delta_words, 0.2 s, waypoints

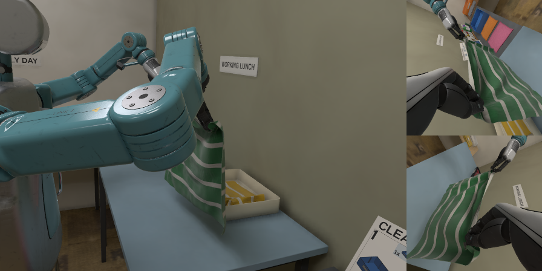R 19 164 773, 45 89 6, -15 0 99, 0, tips 13 44 125, 21 48 125, 4 54 125. L -122 144 1117, 37 89 27, -59 0 80, 0, tips 15 -39 125, 21 -45 124, 3 -49 125. Base. Camera 551, 1 24 97, 100 -5 0

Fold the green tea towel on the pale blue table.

R right 0t505528487i498482491m501491496 L right 0 tipaway 0 open 1t504472488i497515492m501509495 B500500500
